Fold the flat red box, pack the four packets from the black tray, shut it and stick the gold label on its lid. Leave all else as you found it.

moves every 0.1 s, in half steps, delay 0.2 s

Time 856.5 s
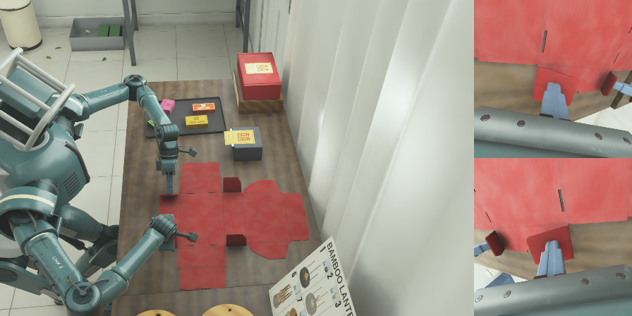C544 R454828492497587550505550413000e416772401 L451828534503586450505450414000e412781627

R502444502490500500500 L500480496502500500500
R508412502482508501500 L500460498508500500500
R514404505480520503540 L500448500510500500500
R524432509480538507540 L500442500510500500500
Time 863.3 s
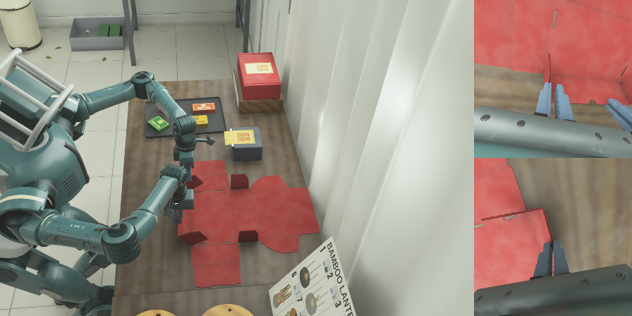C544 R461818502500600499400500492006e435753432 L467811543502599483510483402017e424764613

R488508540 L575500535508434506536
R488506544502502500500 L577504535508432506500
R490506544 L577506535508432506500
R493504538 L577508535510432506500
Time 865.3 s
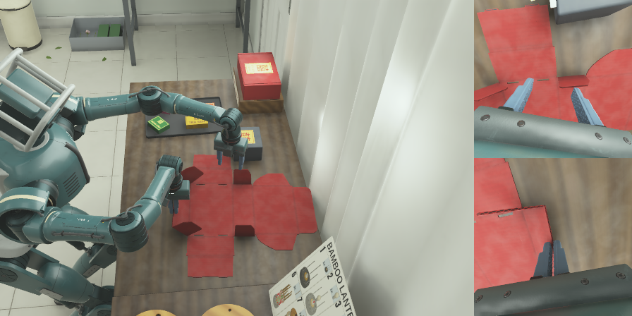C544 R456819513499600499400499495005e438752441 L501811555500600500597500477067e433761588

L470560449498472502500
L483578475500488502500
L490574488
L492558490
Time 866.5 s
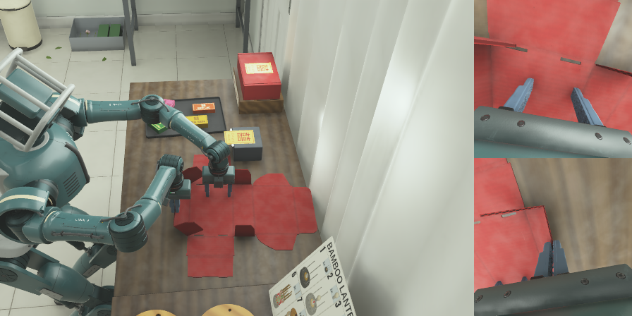C544 R459817513500600500400500498003e438752441 L493832541500600500600500503066e434771587

R542500500
R538504499
R528508499
R520510499498500500513
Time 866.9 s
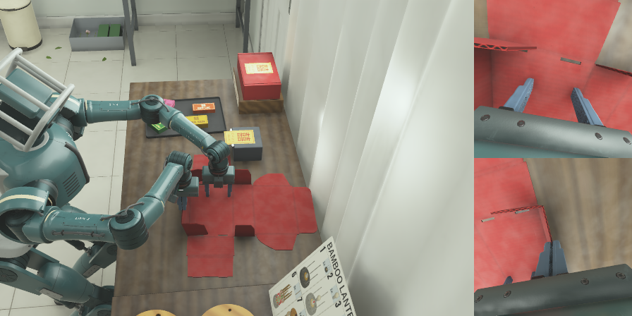C544 R466814513500600501400500498002e439752443 L493832541500600500600500503066e434771587

R514512499
R510512498
R508502500
R508502500
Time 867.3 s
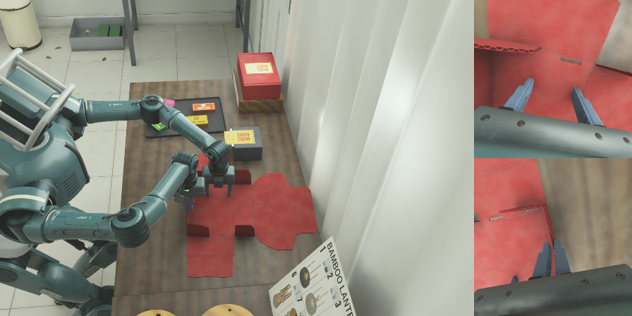C544 R469815513500600500400500498015e439753444 L493832541500600500600500503066e434771587

R506516500
R504526500500500500485
R500520500
R498508500
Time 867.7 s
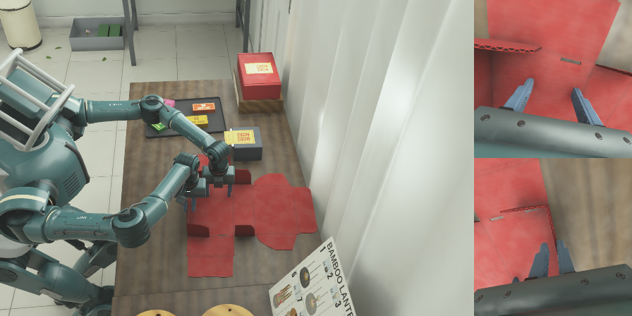C544 R470817513500600500400500498014e439754445 L493832541500600500600500503066e434771587

R502504500
R500504500
hold
hold
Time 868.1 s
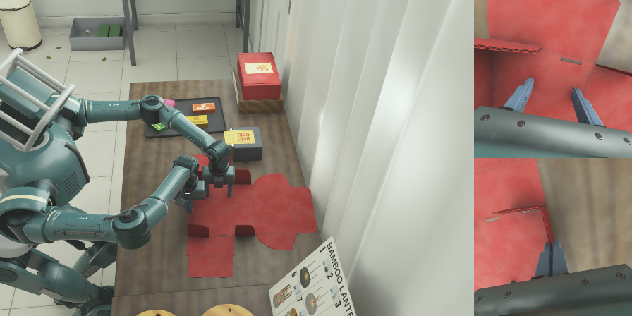C544 R469819513500600500400500498003e439754444 L493832541500600500600500503066e434771587

hold
L500480500
R500504500 L500448500
R486504497502498500500e496490490 L502414500
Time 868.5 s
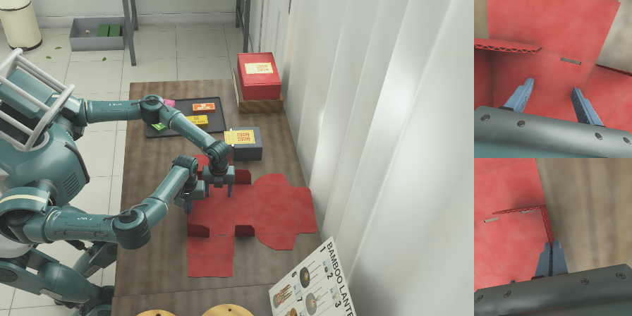C544 R468819513500600500400500498002e439754444 L493832541500600500600500503067e434771587

R472504497e495490484 L504406506500504500500
R458504494500496502500 L519424531500518500500
R454504494500496502500 L536452559500532500500
R456504496500496504500 L543478574500538500500
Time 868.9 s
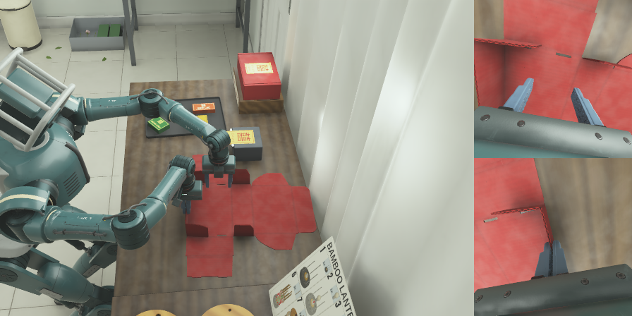C544 R465819513502600500400502497003e438753442 L493814542500600500600500500067e434762588

R462502497500496504500 L539492570500536500500
R476502497 L530504551500528500500
L521512535500520500500
L511510516
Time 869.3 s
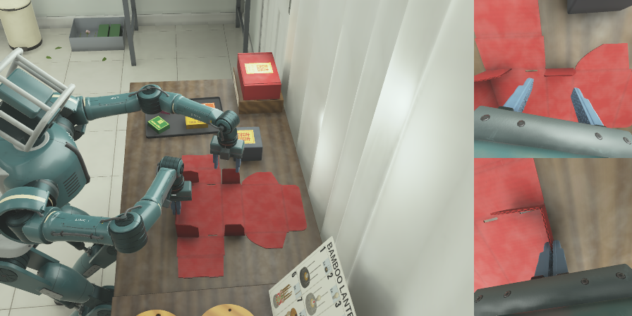C544 R457819512502600500400502494003e438752439 L502810556500600500597500474067e434761587

L504504506
hold
hold
R500508500 L502532502
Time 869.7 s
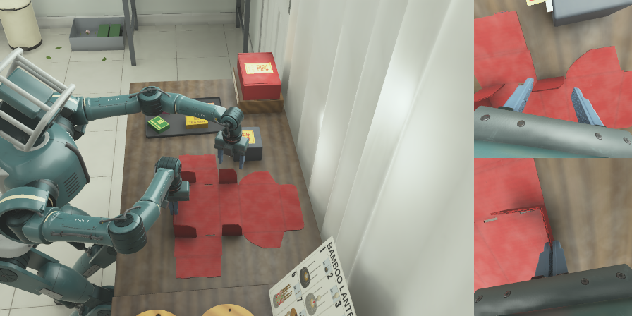C544 R457819511501600500400501494003e438752439 L503811559500600500595500468067e434762587

R500514500 L504560502502500498500
R500516500 L502570502
L498554500
R498516500 L490530500
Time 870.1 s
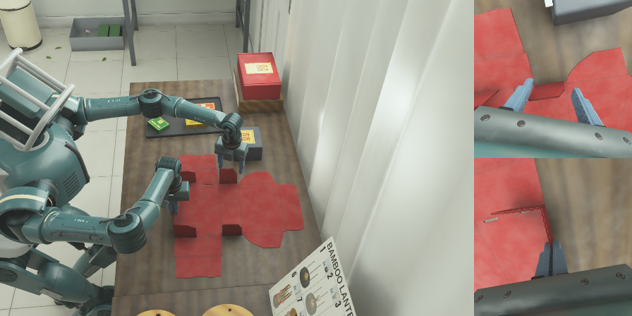C544 R457819511502600500400502494003e438752439 L504821559501600501595499468067e434766588

L482504499
L478484499
L478472499
L470468497
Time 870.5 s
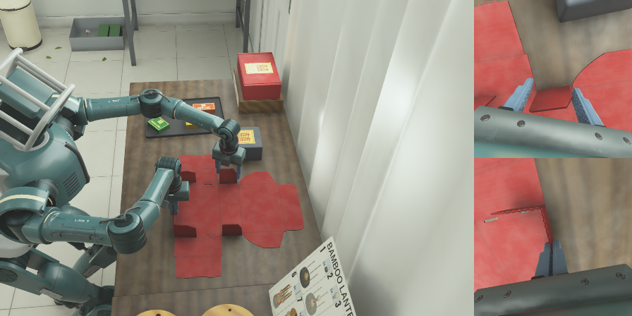C544 R457819511502600500400502494003e438752439 L501823559501600501595499469067e433767593

L464466497500498502500
L454470494500490502500e487474538
L448476490498480502500e485476539
L446482488498472502500e485490537
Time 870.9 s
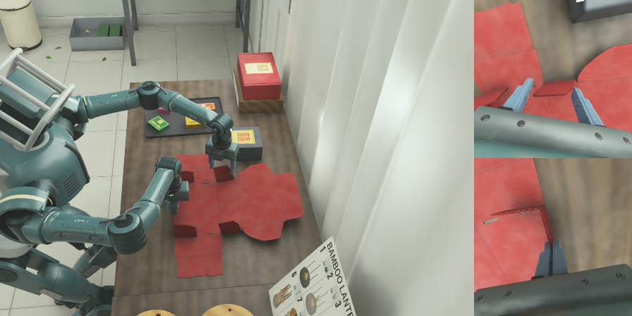C544 R456819511501600500400501492003e438752439 L493816559502600501596499472067e430763600

L450490488500468502500e487496530
L454498488500470502500e487496526
L460502490500476502500
L476502495500486502500
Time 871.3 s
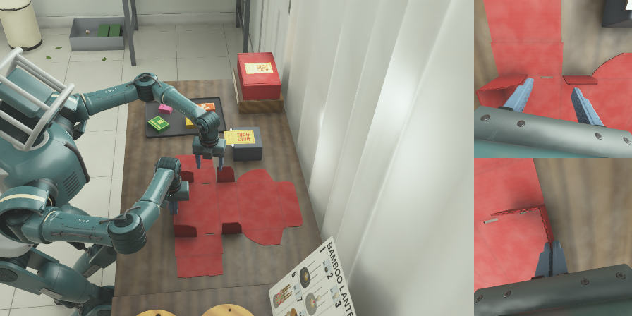C544 R456819512501600501400501492003e438752439 L482813556501600501600499493067e427761608

hold
L500502500
hold
L504500500498500500521
L518482503498496500500
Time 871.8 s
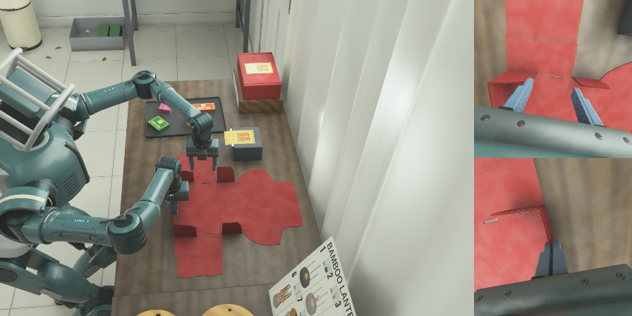C544 R456819512501600501400501492003e438752439 L479814556500600501600500499067e426761609

L536466505500492500500
L558472504500488500500
L574492507500484500500
L578510509500484500500
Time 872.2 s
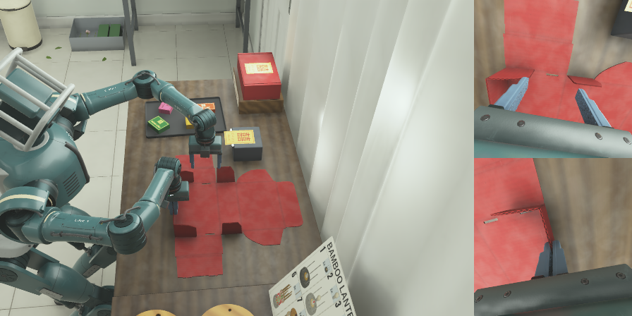C544 R456819512501600501400501492003e438752439 L484809556501600500600499503088e428759605

R502516500 L570524509502486500500
R502520500 L540548506502492498500
R502524500 L510570502500496498500
L498572502
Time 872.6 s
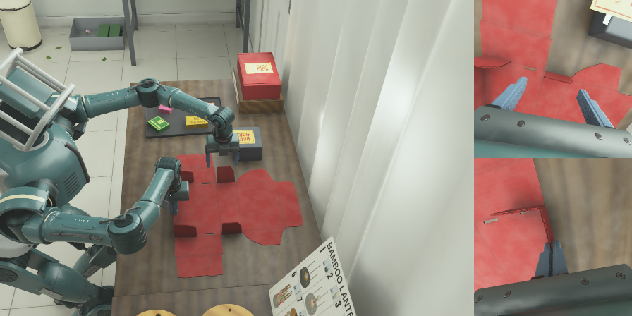C544 R456819512501600500400501492003e438752439 L498811558500600500599500514088e432762593

L496556500500500500500
L490528500
L482504499
L478484499
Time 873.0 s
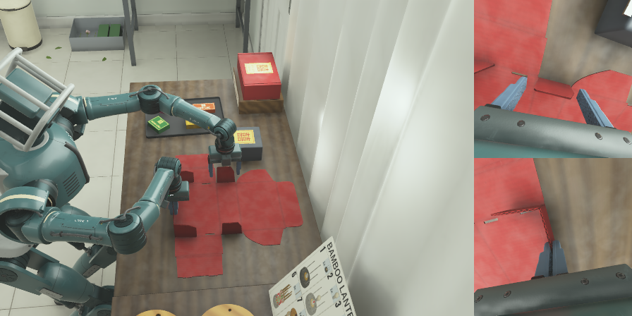C544 R456819512501600500400501492003e438752439 L498824558500600500599500515088e432767595

L474474499
L468470497
L464472495
R502524500 L476482495
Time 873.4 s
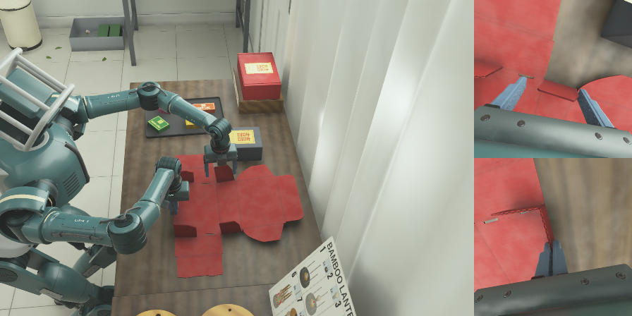C544 R456819512501600500400501492003e438752439 L493820558502600501599498515089e430764601

hold
hold
L496502500
hold
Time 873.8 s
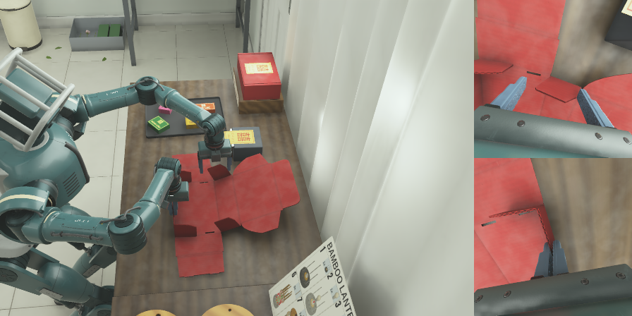C544 R456820512501600500400501492003e438752439 L489817557502600501599498515089e429763603

hold
L490496500
L480492501500500502495
L474490499500502502500
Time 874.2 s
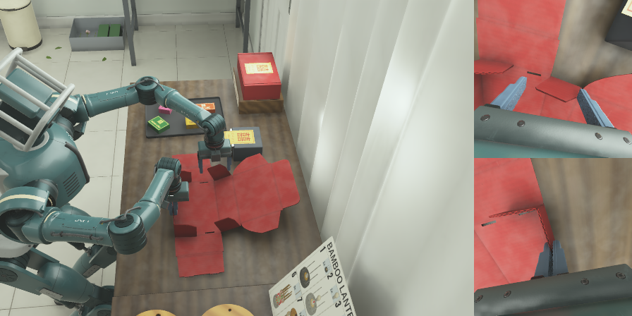C544 R456820512500600500400500492003e438752439 L489816557502600501599498515089e429763604

L472490497500502504494
L470490497500502504500
L468498495
L478504497
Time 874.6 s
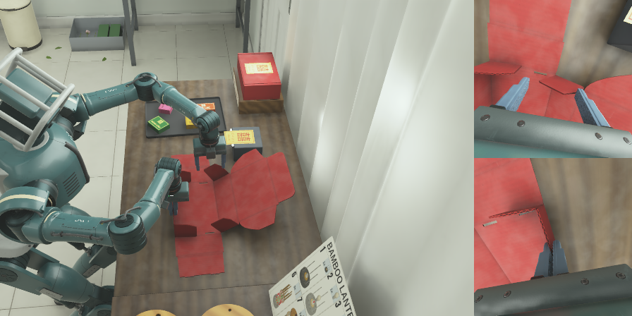C544 R456820512500600500400500492003e438753439 L484813557503600501599497514080e427761608

L488508498500502506500
hold
hold
L486508499
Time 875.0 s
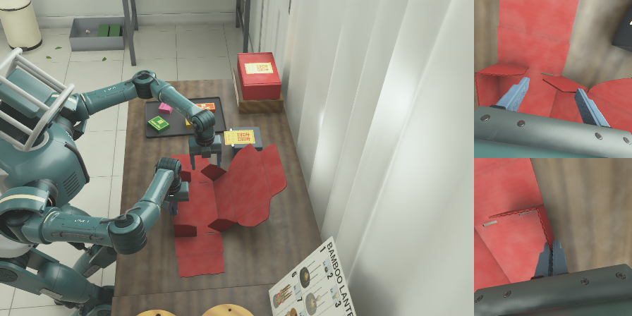C544 R456820512500600500400500492003e438753439 L481812557502600501599497514080e426761609

L476506499500500504494
L470508499
L468512499500502506492
L468516497
